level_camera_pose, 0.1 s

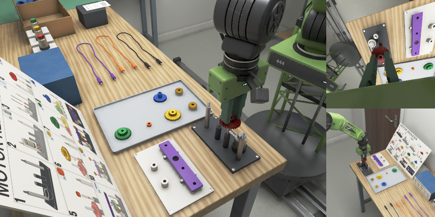R 134 414 432, 0 100 0, -88 0 -48, 20. Camera 514, -3 66 75, 100 4 0
R533604358500600500412500452020

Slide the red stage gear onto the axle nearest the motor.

R533605358500600500412500452000
